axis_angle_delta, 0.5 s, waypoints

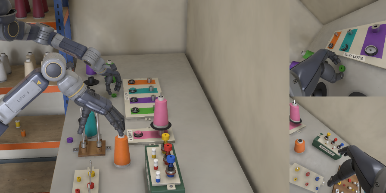R 478 -405 1087, 0 0 -100, 100 -1 0, 96, tips 15 -12 123, 21 106 124, 4 106 125, -13 107 122, -28 104 102. L 515 371 873, 2 4 -100, -64 -76 -4, 34, tips 14 -22 124, 23 -71 125, 7 -71 125, -10 -40 66, -22 -39 60. Base. Camera 530 -1515 1693, 6 91 -41, 100 -8 -1

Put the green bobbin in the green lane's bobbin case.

right position: 0.0 0.0 0.0; rotation: -0.29 0.00 0.96 0.5; thumb: 0.0 0.0 0.0
left position: 0.0 -0.1 -1.9; rotation: -0.66 -0.68 -0.31 0.5; gripper: 1.6; thumb: 0.1 -0.8 0.0; index: 0.0 0.7 0.0; middle: 0.0 0.8 0.0; ring: 0.0 -0.1 0.0; little: 0.0 0.0 0.0
base: 0.0 0.0 0.0
